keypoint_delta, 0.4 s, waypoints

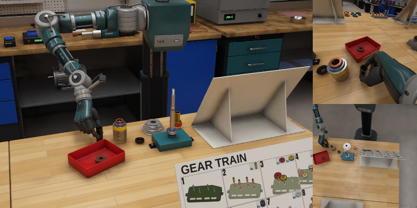R -207 687 1248, 48 87 -13, -24 -1 -97, 10, tips 15 29 124, 16 63 125, 6 43 69, -10 40 61, -21 40 56. Base. Camera 1583, 1 41 91, 100 -1 0

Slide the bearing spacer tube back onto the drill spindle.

R500493500497499491502499510t501514496i502487496m500500495r500501496l500501497 B500500500
